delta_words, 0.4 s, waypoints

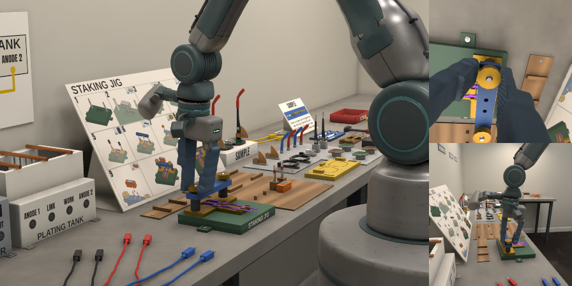R -52 381 1391, -7 100 6, -77 -9 63, 29. Base. Camera 454, 0 21 98, 100 1 0

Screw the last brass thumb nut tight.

R right 3 away 3 cw 18 close 13 B500500500
